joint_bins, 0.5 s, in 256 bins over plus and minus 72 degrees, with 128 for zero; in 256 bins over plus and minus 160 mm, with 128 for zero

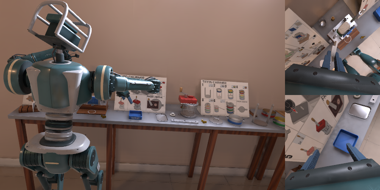R joints 72 59 -84 119 -132 98 110, 453 -321 125, 33 -41 -85, -77 -63 1, 88. L joints 89 34 -72 96 -91 92 7, 500 99 269, 15 -21 -97, -82 -58 0, 13. Torso joints 404. Base. Camera -921 -374 690, 94 -4 -35, -1 -100 8

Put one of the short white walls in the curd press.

128 128 128 128 128 128 128 203 134 106 124 116 120 130 172 18 128 128 128 128
